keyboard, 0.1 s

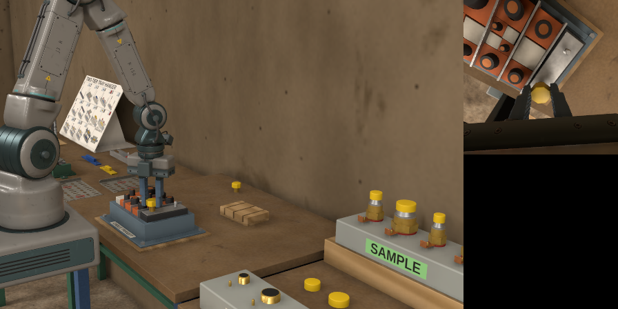R -199 527 1513, 0 100 -1, 95 0 -31, 28. Base. Camera 629, 0 26 97, 100 -1 0

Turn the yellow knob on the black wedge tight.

> x8
